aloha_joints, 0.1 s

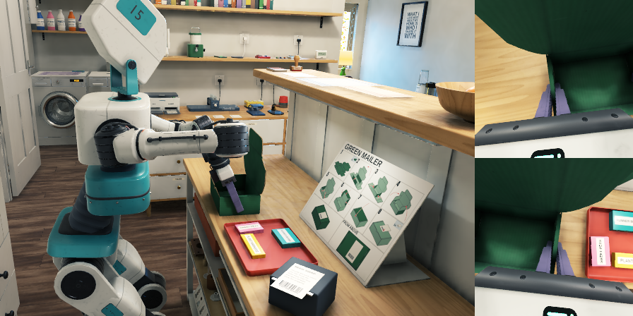R joints 99 25 -106 121 68 -79 101, 431 -65 830, 38 -1 -92, -1 -100 0, 12. L joints 57 40 -62 128 -129 104 -108, 434 150 831, 38 0 -92, -2 -100 0, 9. Torso joints 280. Base. Camera 132 -1316 1400, 22 93 -29, 98 -22 3
[0.995, 0.699, -1.079, 2.241, -2.258, 1.807, -1.886, 0.07, 1.729, 0.435, -1.852, 2.111, 1.188, -1.372, 1.758, 0.09, 0.280, 0.000, 0.000, 0.000]

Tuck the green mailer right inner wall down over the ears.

[0.995, 0.699, -1.080, 2.240, -2.258, 1.806, -1.888, 0.30, 1.728, 0.430, -1.851, 2.110, 1.189, -1.377, 1.770, 0.41, 0.280, 0.000, 0.000, 0.000]
